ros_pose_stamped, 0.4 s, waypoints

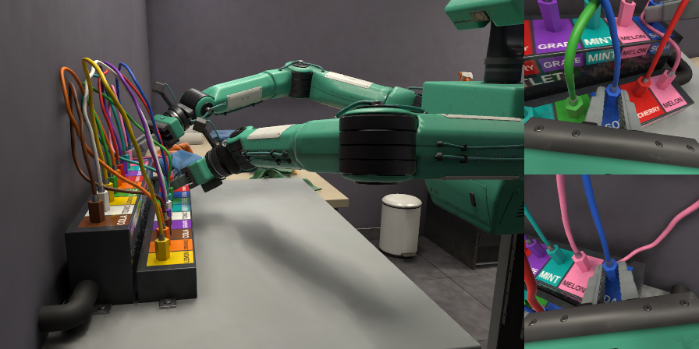R 853 -223 135, 77 41 -48, 47 -88 0, 19. L 762 -118 71, 78 -41 -47, -47 -88 0, 19. Base. Camera 727 880 335, -16 -96 -23, -99 17 0
right_pose: {position: {x: 0.8531, y: -0.2234, z: 0.1353}, orientation: {x: -0.835, y: -0.210, z: -0.494, w: 0.123}}
right_gripper: {position: 0.0195}
left_pose: {position: {x: 0.7623, y: -0.1177, z: 0.0705}, orientation: {x: 0.833, y: -0.206, z: 0.499, w: 0.124}}
left_gripper: {position: 0.0195}
base: {forward: 0.0000, left: 0.0000, turn_left: 0.000}

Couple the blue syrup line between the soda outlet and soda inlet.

right_pose: {position: {x: 0.8529, y: -0.2235, z: 0.1361}, orientation: {x: -0.834, y: -0.211, z: -0.495, w: 0.123}}
right_gripper: {position: 0.0335}
left_pose: {position: {x: 0.7618, y: -0.1174, z: 0.0712}, orientation: {x: 0.833, y: -0.206, z: 0.499, w: 0.123}}
left_gripper: {position: 0.0345}
